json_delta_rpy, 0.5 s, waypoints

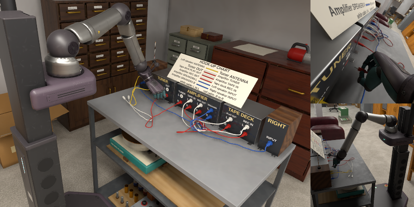R 641 25 26, 26 0 -97, 0 -100 0, 1, tips 18 35 106, 19 56 107, 7 45 63, -10 43 56, -22 42 51. Base. Camera -348 -902 697, 64 62 -46, 72 -69 6

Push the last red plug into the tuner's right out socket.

{"arm": {"position": {"x": 25.9, "y": -0.6, "z": -0.2}, "rotation": {"roll": -0.2, "pitch": 2.1, "yaw": -3.5}, "grip": 0.00, "thumb": {"thumb_x": 0.9, "thumb_y": 5.9, "thumb_z": -2.6}, "index": {"index_x": 0.8, "index_y": -6.1, "index_z": -3.4}, "middle": {"middle_x": 0.0, "middle_y": 0.0, "middle_z": -0.1}, "ring": {"ring_x": 0.7, "ring_y": 0.4, "ring_z": -0.3}, "little": {"little_x": 1.1, "little_y": -1.7, "little_z": 1.3}}, "base": {"forward": 0.0, "left": -0.2, "turn_left": 0.0}}
